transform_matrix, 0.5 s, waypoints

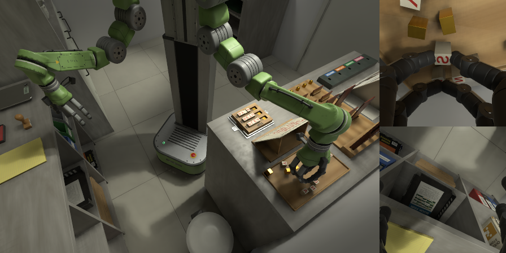R 503 -250 120, 0 0 -100, 0 100 0, 126, tips 18 -74 147, 18 74 147, -18 74 147, -18 -74 147. L 333 676 56, 21 16 -96, -59 81 0, 12, tips 18 14 146, 18 -15 146, -18 -6 143, -18 5 143. Base. Camera 750 458 736, -52 -30 -80, -45 89 -4
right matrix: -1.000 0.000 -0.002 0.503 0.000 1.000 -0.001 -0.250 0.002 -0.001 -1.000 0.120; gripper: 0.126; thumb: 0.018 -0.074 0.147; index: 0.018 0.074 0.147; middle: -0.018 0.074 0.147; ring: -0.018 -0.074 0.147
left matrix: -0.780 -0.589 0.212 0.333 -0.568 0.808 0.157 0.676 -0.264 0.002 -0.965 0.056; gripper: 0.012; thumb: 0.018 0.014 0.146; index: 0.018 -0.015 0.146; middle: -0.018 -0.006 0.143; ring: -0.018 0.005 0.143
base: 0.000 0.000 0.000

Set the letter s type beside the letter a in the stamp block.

right matrix: -1.000 0.000 -0.001 0.503 0.000 1.000 0.000 -0.251 0.001 0.000 -1.000 0.119
left matrix: -0.601 -0.788 0.133 0.285 -0.779 0.615 0.121 0.666 -0.177 -0.031 -0.984 0.161; gripper: 0.000; thumb: 0.018 0.008 0.144; index: 0.018 -0.006 0.143; ring: -0.018 0.006 0.144
